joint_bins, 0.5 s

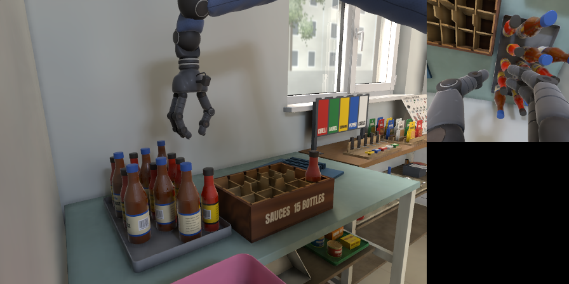R joints 125 10 -118 92 -68 34 88, 780 55 265, -2 0 -100, 15 99 0, 37, tips 0 -30 176, 15 29 178, -15 29 178. Torso joints 572. Base. Camera 206 560 387, 68 -70 -21, -72 -69 -4

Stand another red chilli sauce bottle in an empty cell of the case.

118 116 125 108 131 126 127 61 128 128 128 128 128 128 128 128 128 129 128 128 128
